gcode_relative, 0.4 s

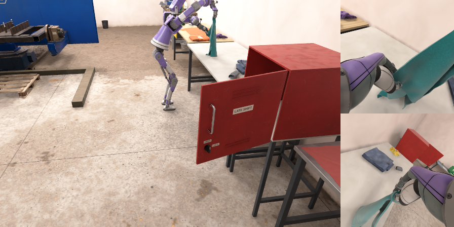R 551 -192 1292, 0 0 -100, 16 -99 0, 0, tips 14 43 122, 21 56 125, 4 56 124, -12 52 122. L 498 -130 1088, 36 -67 -64, -75 -62 22, 5, tips 15 -38 123, 21 -59 125, 4 -58 125, -13 -56 122. Base. Camera -460 -3234 1742, 13 86 -50, 99 -15 0

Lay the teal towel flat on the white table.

T1 G91 G1 X-0.5 Y0.6 Z0.4 A0.0 B-0.2 C1.0 S0.0
T2 G91 G1 X-1.5 Y3.4 Z1.9 A0.7 B-0.3 C-0.3 S0.0
T2 M100 (thumb) 1.8 -15.2 -6.4
T2 M100 (index) -0.6 9.3 -3.9
T2 M100 (middle) 0.0 5.5 -1.9
T2 M100 (ring) 0.0 1.4 0.0
